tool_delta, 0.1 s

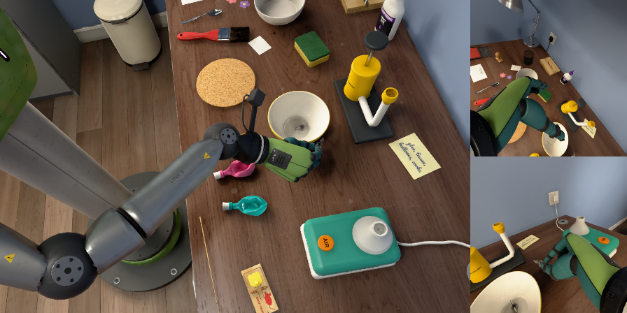R 111 689 331, 55 70 46, 73 -14 -67, 0, tips 16 38 124, 17 52 125, 6 45 64, -10 42 57, -22 41 52. L 12 417 590, 69 63 -36, -21 -30 -93, 96, tips 15 12 123, 21 -106 124, 4 -106 125, -13 -107 122, -28 -104 102. Camera 796, -9 90 42, 100 9 0

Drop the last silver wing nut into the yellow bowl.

R525473508503498483500t501505499i500495498m500499500r500500500l500500500 L500500500
